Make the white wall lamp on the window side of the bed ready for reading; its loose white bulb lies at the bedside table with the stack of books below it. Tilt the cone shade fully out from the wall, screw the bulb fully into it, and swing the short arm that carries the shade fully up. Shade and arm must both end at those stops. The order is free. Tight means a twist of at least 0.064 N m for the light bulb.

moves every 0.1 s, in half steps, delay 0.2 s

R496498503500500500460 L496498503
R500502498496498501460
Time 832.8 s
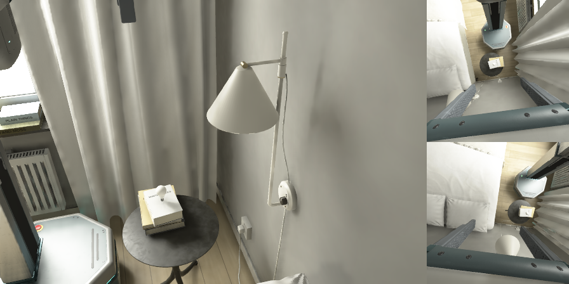C533 R460544429500600500474500597128e424492505 L438533553500600500474500596128e384481618

R502508490492496503460
R509518476483492507475
R517530463473486510500
R525542450464482514500
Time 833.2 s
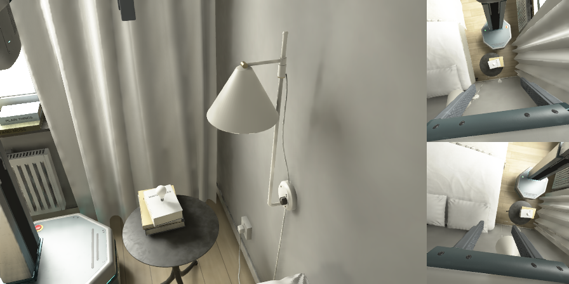C533 R460545427498600497472503596064e425494505 L438533553500600500474500596128e384481618

R531552439456478517500
R532556430453476521500
R529556427451474524500e542598526
R527552427449474526500e538602526
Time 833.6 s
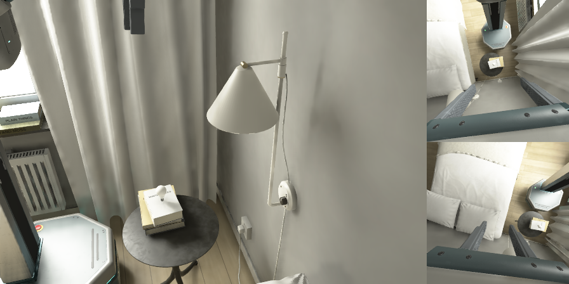C533 R466553418491596474461520590064e432505509 L438533553500600500474500596128e384481618

R525550427450474528500
R524546430450474528500
R522544432450474530500
R523540436450474530500
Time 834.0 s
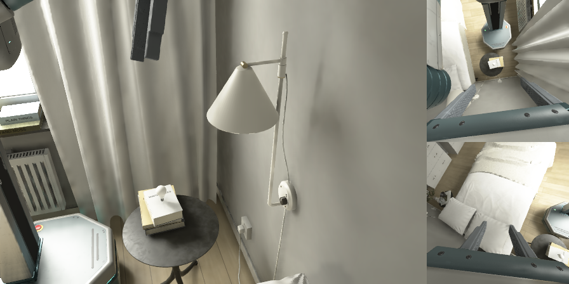C533 R470562406483584448444536575064e438521513 L438533553500600500474500596128e384481618

R521538438450474530500
R521534442452474530500
R520530446452474532500
R519526451452474532500
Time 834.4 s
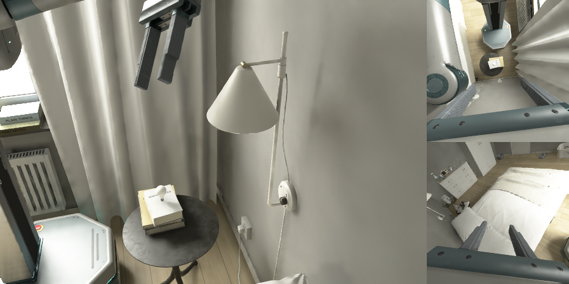C533 R475569395480563425428543555064e441541516 L438533553500600500474500596128e384481618

R519524455452474532500
R520520460452474532500e491628509
R521520468453474534500e485632506
R522518474455472533500
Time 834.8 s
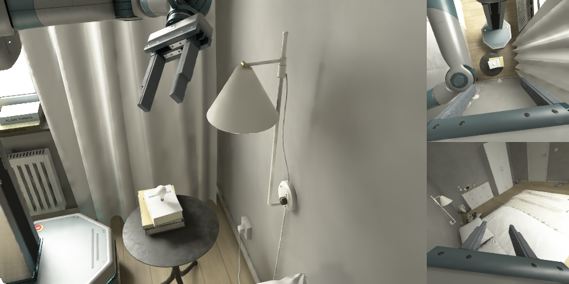C533 R478573387483537409414541532064e441561518 L438533553500600500474500596128e384481618

R523516480455472533500
R524514488455472533500
R528514496455470533500
R529516502457470533500
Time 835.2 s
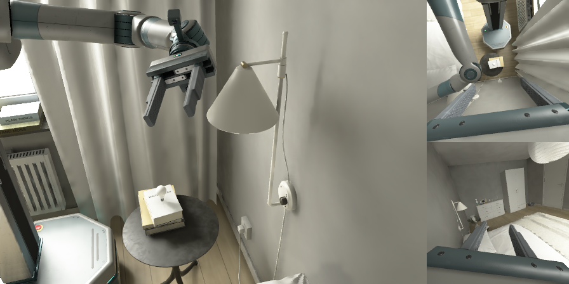C533 R483576384494511401405529509064e438582519 L438533553500600500474500596128e384480618

R530516510457470533500
R531516517457470533500
R530518526457468533500
R531520534458468533500
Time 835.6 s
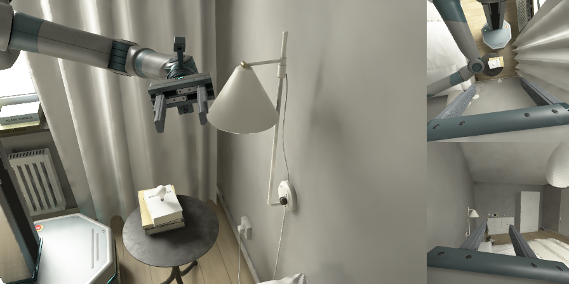C533 R488579384510487401401511488064e429603517 L438533553500600500474500596128e384480618

R532524540459466535500
R532526548459466535500
R531532556459466535500
R530536564461466534500
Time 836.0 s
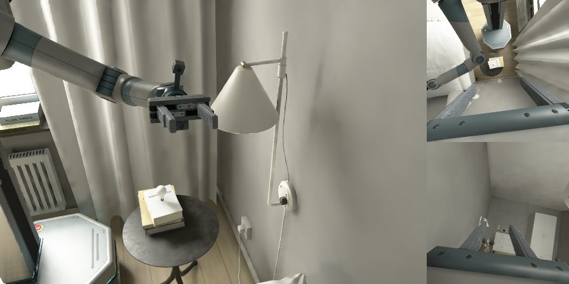C533 R494583390532469411405487471064e417623513 L438533553500600500474500596128e384481618

R529540570461466534500
R526542577461466534500
R525548583461464534500
R520554590461464534500
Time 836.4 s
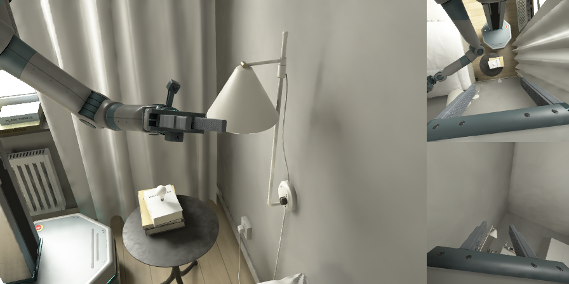C533 R499590401554459427417462459064e401641504 L438533553500600500474500596128e384481618

R516560593461464534500
R511566597461464534500
R506568602461464534500
R500574605461464534500
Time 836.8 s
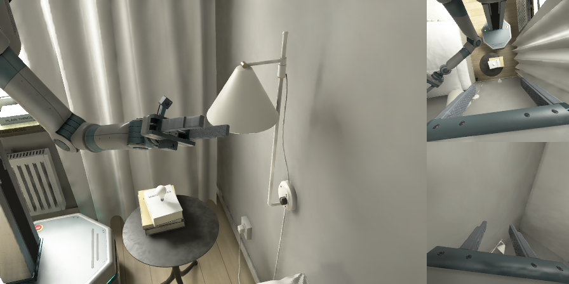C533 R502599415575458448435438456064e382654492 L438533553500600500474500596128e384481618

R494576608461464534500
R489580611461464534500
R483582612460464532500
R477586613458462533500
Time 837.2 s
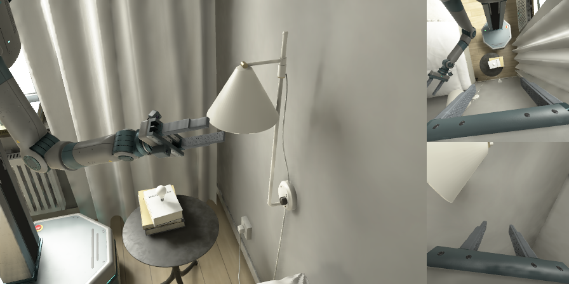C533 R502612432590466473457419461064e364660476 L438533553500600500474500596128e384481618

R469588612458462531500
R462590611458462531500
R456592610458462529500
R453588602460464526500
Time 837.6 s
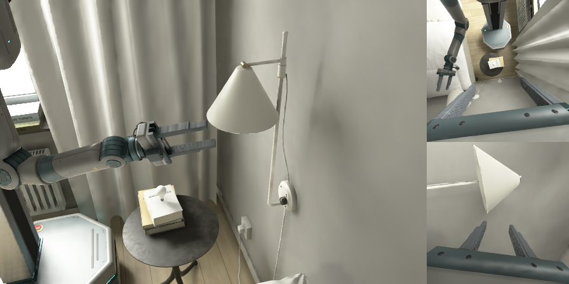C533 R498627450598479498479406475064e349660458 L438533553500600500474500596128e384481618

R451582592463466524500
R457564573470472519500
R468544554477480512500
R477526536485486506500
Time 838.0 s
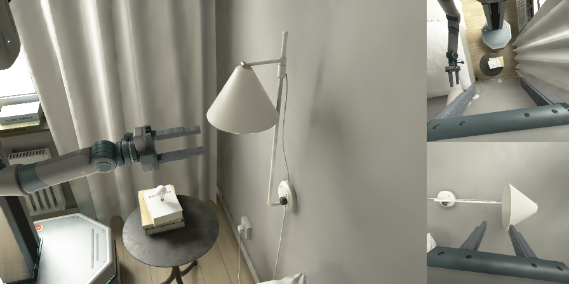C533 R490640465598495519496400493064e340656443 L438533553500600500474500596128e384481618

R485516523490490503500
R490508514494494503500
R493504507
hold
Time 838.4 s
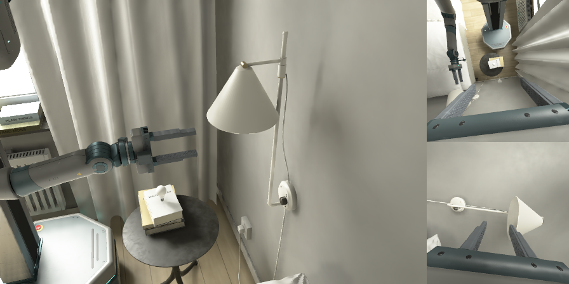C533 R487645469597499525499400499064e339654437 L438533553500600500474500596128e384481618

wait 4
R496494503
hold
hold
hold
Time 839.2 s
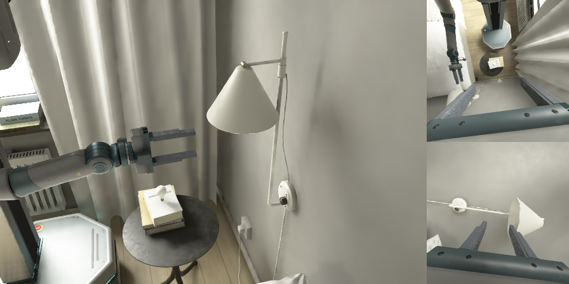C533 R487645470597500526500400500064e338654437 L438533553500600500474500596128e384481618

R500496502
R517494505e525498494
R538492510e546500497
R561488513e569502504
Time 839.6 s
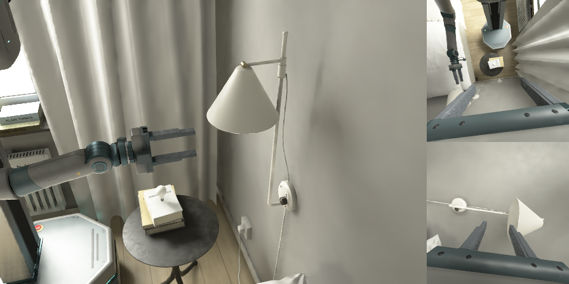C533 R488644470597500526500400500064e339654437 L438533553500600500474500596128e384481618

R573486515e581502512
R567472514e575502515
R548458511e559500513
R509444503e525500506
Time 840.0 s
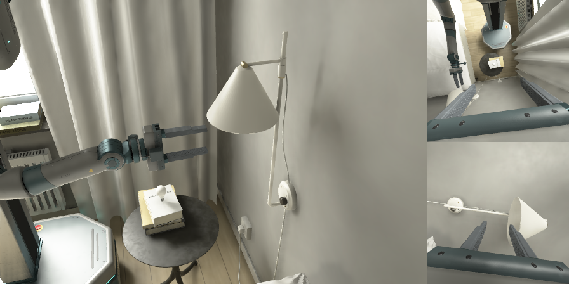C533 R498643472597500526500400500064e350654438 L438533553500600500474500596128e384481618

R475434494e494500499
R452430489e475500494
R443422486500498498500e471498492
R448414488e478498491
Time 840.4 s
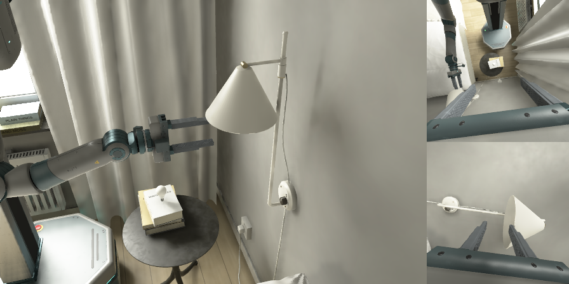C533 R498635472597501526501400500063e351654438 L438533553500600500474500597128e384481618

R454408489e487496492
R464404491e501496494
R471402494e513496494
R475408496e519496493
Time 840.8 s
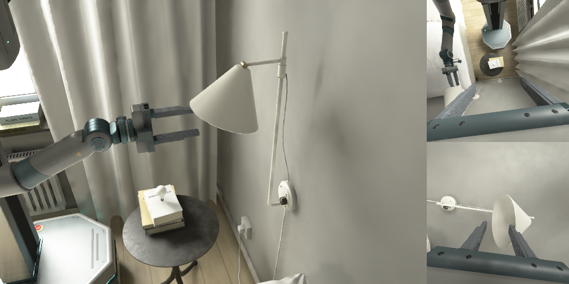C533 R489622469596500527500400500063e346654436 L438533553500600500474500596128e384481618

R475410496e525496490
R480420499e529494491
R486432500e531494493
R490446502e529494493
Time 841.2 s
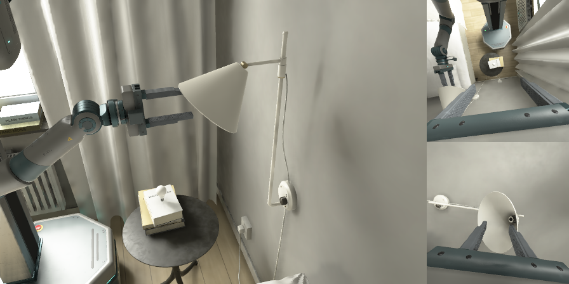C533 R485609468596500527500400500064e349653435 L438533553500600500474500596128e384481618

R492456501
R494470501
hold
hold
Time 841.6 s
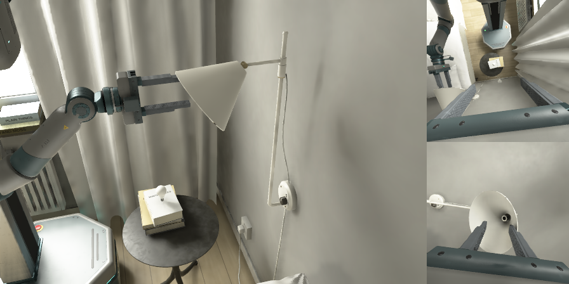C533 R485602468596500527500400500063e353652434 L438533553500600500474500596128e384481618

hold
R495508509498500502500
R493530519495498507500
R489564536490496516500
R487598547487494522500
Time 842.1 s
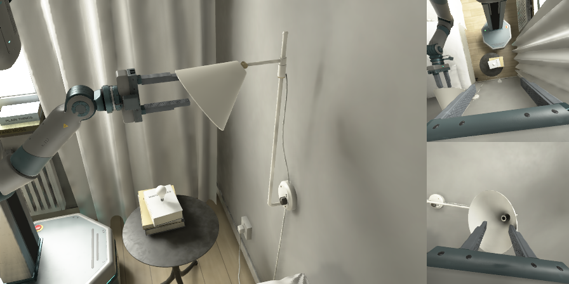C533 R484602468596501527501400501064e353652434 L438533553500600500474500596128e384481618

R484620557484492529500
R479634562483490531500e481506509
R472638567481488533500e483504507
R466638568481488533500e485504506
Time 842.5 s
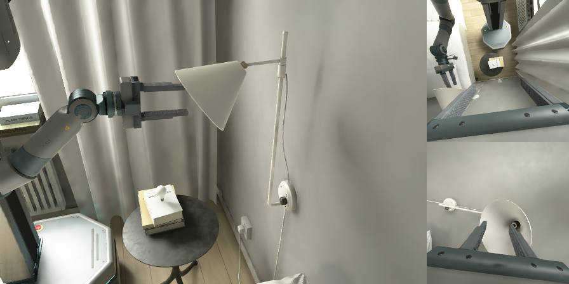C533 R483617475595514529512401508064e349653436 L438533553500600500474500596128e384481618

R462636569481486533500
R458634571479486534500
R456634571479484534500
R453634574479484534500
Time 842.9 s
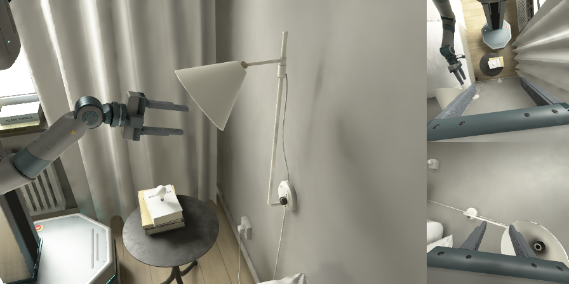C533 R478640486588534533529406520064e346654438 L438533553500600500474500596128e384481618

R451632574479482534500
R447630575479480534500e517506516
R447626575477480534500e524504514
R445626575477478536500e532506521
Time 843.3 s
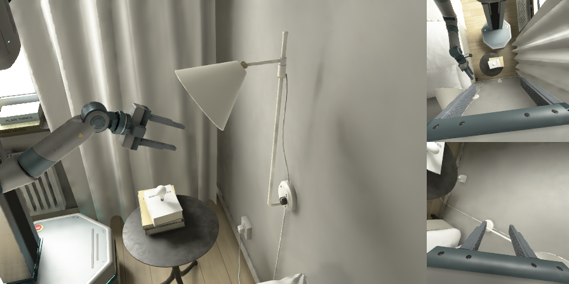C533 R471662498577553535543416534064e346656441 L438533553500600500474500596128e384481618

R445626575475478536500e541506530
R445626577476476538500
R449624579472474539500
R454624580470474541500
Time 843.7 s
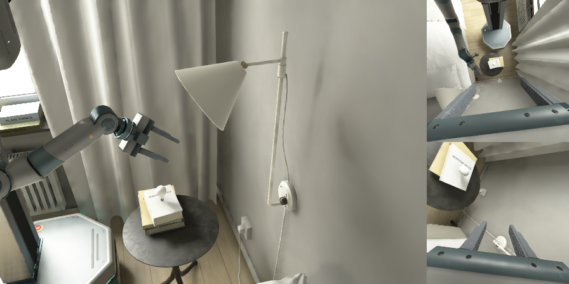C533 R462683509561571535552431550064e351657445 L438533553500600500474500596128e384481618

R460622581466472542500
R464622580464472544500
R466620582460470545500
R464616580458468545500
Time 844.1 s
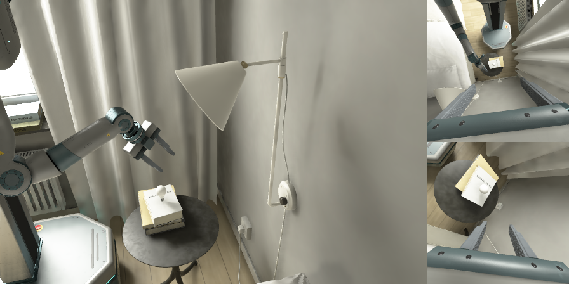C533 R455704522539588528557453568064e363658456 L438533553500600500474500596128e384481618

R457606573460466541500
R449592566463468536500
R449570550470474529500
R455548537479480521500
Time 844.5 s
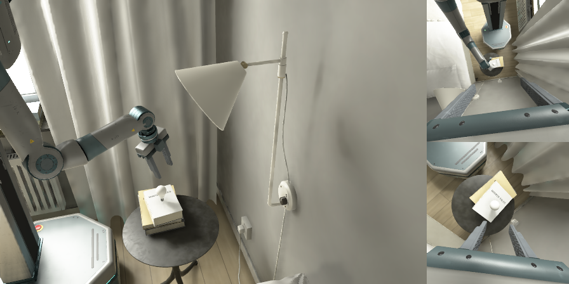C533 R450723535513599511551484585064e377656474 L438533554500600500474500596128e384481618

R471526521
hold
hold
hold
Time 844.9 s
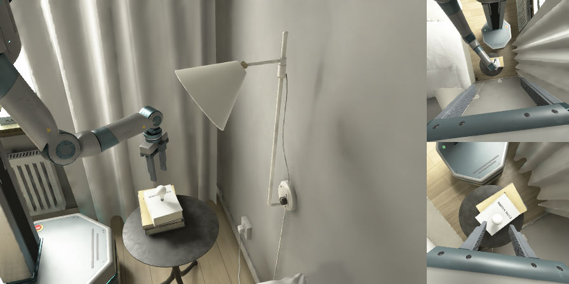C533 R443731541500600500542500591064e381655482 L438533554500600500474500596128e384481618

hold
R498498500
R498510500
R500532498
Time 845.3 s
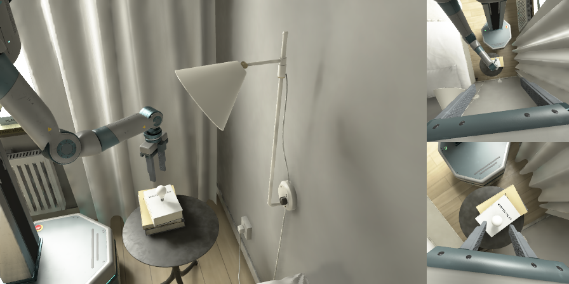C533 R443731541500600500542500591064e381655483 L438533554500600500474500596128e384481618

R502556498
R503572495
R504578497e516492522
R503580495e518490524
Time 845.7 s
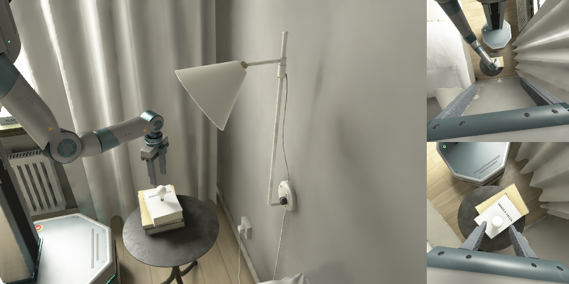C533 R443739541500600500542500591064e382655484 L438533554500600500474500596128e384481618

R503574495e520490525
R503560495
R502540498
hold
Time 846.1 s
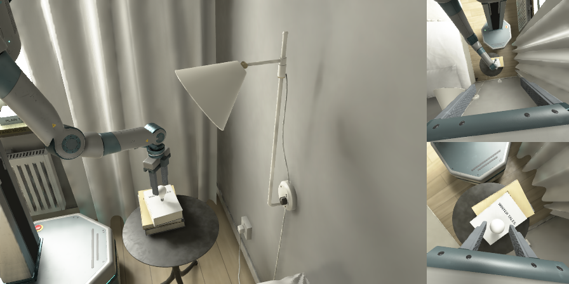C533 R444751540500600500542500591064e384653488 L438533554500600500474500596128e384481618

hold
hold
hold
R498498500500500500476
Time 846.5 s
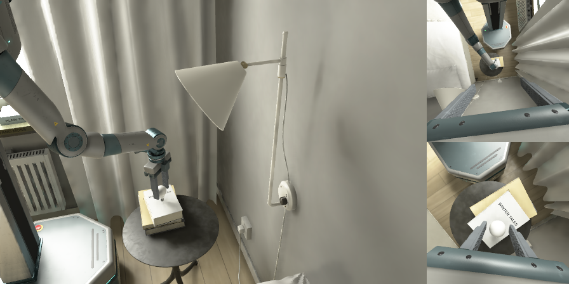C533 R444754540500600500542500591064e384653489 L438533554500600500474500596128e384481618

hold
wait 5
R498492500502496500500
R500484500506494499500
R500470500514488498500
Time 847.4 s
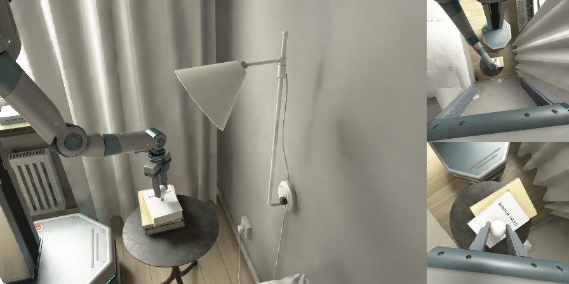C533 R444754540500600500542500591043e384653489 L438533554500600500474500596128e384481618

R500456500522482497500
R503436493529476493500
R506416487535474489500
R508400474536474484500
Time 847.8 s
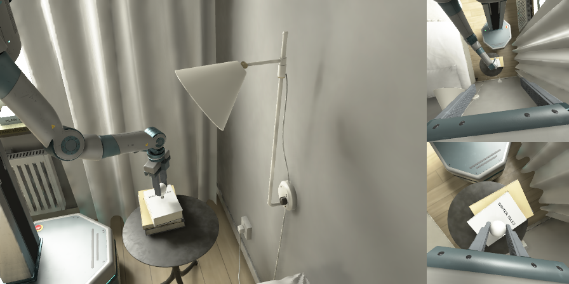C533 R445749540501600508535492593043e382655481 L438533554500600500474500596128e384481618

R511388468537474480500
R518380457537476474500
R521376452536478470500
R524372444535482466500
